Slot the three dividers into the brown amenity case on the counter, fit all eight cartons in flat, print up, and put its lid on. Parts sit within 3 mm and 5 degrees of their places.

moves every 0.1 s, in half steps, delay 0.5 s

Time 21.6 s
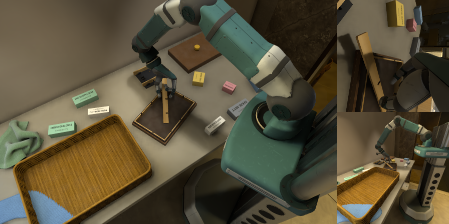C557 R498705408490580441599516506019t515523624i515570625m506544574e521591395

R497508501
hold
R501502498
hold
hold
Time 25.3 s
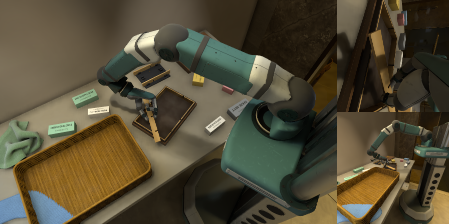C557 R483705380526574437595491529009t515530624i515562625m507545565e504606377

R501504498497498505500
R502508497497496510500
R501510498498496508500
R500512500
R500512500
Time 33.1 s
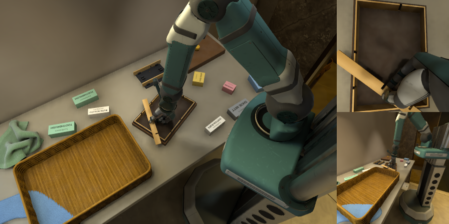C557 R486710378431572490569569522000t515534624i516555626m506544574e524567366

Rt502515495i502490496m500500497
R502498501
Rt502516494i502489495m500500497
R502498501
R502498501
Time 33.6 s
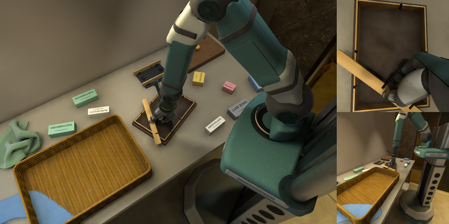C557 R486710378431571490569569522000t515537624i516554624m506544569e524567366

R502496501i502490496m500501498
R502494501
R500490500
R500482500
R500476500
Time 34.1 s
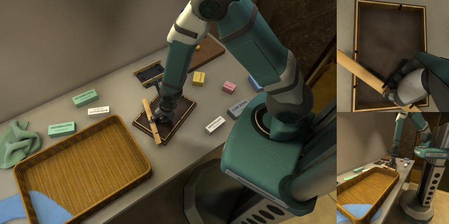C557 R486709378431572490569569522000t515538624i517552624m506544565e524566365

R502474501
R500478500
R500484500
hold
hold
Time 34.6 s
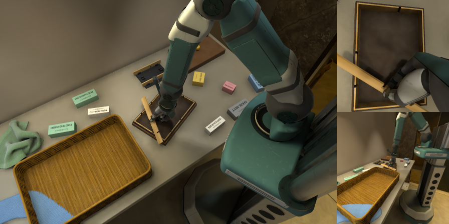C557 R486707378431572490569569522000t515538624i517552624m506545564e526564365

hold
R496488507503488504500
R496476516508478507500
R494476527511468509500
R491486532516460509500
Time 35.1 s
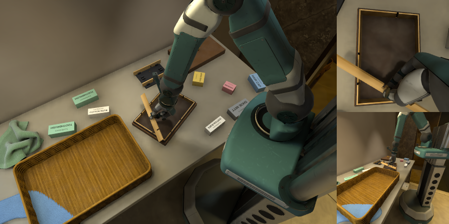C557 R487702378431572490569569522000t515538624i517552624m506545564e530561363

R489490533518456508500
R489490533521456507500
R490488534521456507500t503515495m500500499
R488488534524454506500
R486488533525454505500
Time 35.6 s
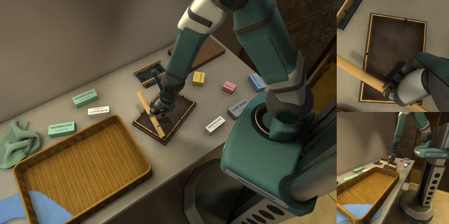C557 R486698381430570484562570534000t515538624i517552624m506545564e533559364

R486488533526454503500
R486486533528456504500
R484486532529454502500
R483490530530454500500
R483492527532454500500
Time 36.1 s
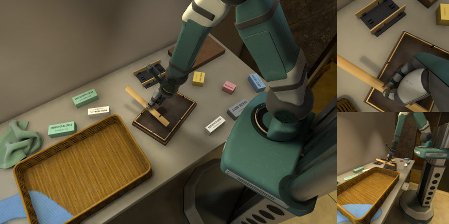C557 R483695388435570469537564567000t516539624i517553624m506545563e535559368

R483494527533454498500
R483494527533454498500
R483494527534456496500
R482492524537454495500
R481494521537454495500
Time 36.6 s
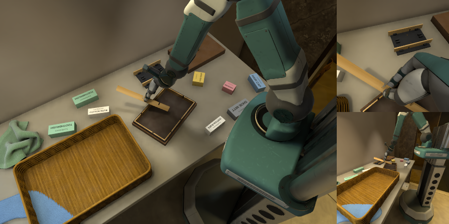C557 R479693396449577463503545589000t516539624i517553624m506545563e537559371

R480494519538456494500t504515494i501490496
R480494519540456495500
R481498517541458493500
R485516515535464494500
R487538511526472494500
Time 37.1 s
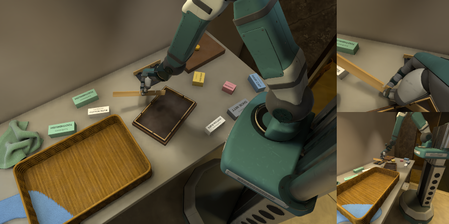C557 R475691403465589471465517592000t516539624i517553624m506545563e536560374

R493562505515484497500
R499576502
R502566501
R500546500500500500500
R501524498
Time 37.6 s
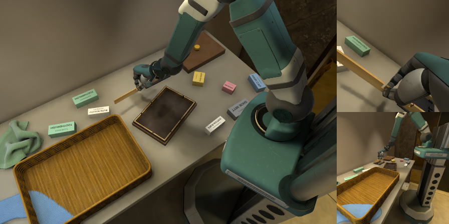C557 R471692409478597492433491574000t516539624i517553624m506545563e533563375

hold
hold
hold
R500506500503494495500
R500512500508488491500
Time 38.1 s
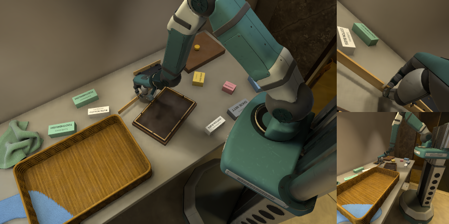C557 R470707410480598497428487568000t516539624i517553624m506545563e524575381

R500514500507490492500
R500514500
R500514500
R500512500500500500500
R500510500
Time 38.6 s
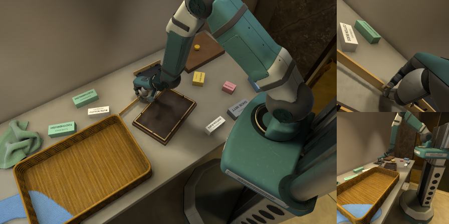C557 R470709410482598498426487566000t516539624i517553624m506545563e523576382

R500508500
hold
hold
hold
Rt502507497i501495498
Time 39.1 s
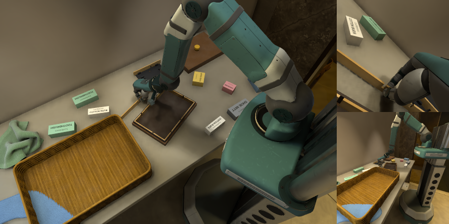C557 R470713410484599500423488563000t516539624i517553624m506545563e521579383

Rt500501500i500499500
Rt500498500i500502500
Rt500496500i499504500
Rt500493500i499508500m500500502
Rt500492500i499510501m500498506
Rt499494500i499507501m500499504
Rm500499507
hold
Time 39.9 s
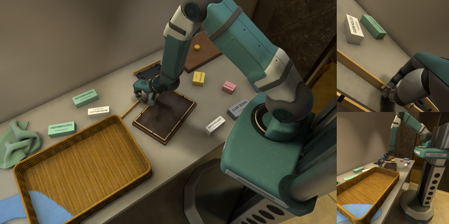C557 R470714410484599500423488563000t516537624i516554625m506545563e521580383

Rm500501504
Rm500500502
Rm500500502
hold
Rm500500502
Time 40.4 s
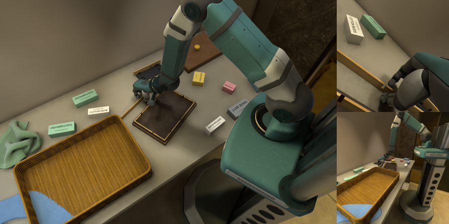C557 R470714410484599500423488563009t515529624i515564625m506544568e521580383

hold
R500498500
R500492500
R500486500
R500482500
R500478500
R500474500
R500472500
